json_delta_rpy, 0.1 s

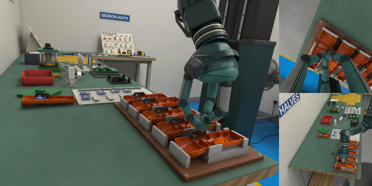R 277 329 66, 0 0 -100, 8 -100 0, 0, tips 0 -8 151, 7 4 149, -7 4 150. Base. Camera 537 634 225, -35 -90 -27, -94 34 8

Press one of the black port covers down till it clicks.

{"arm": {"position": {"x": 0.0, "y": 0.0, "z": -4.6}}}
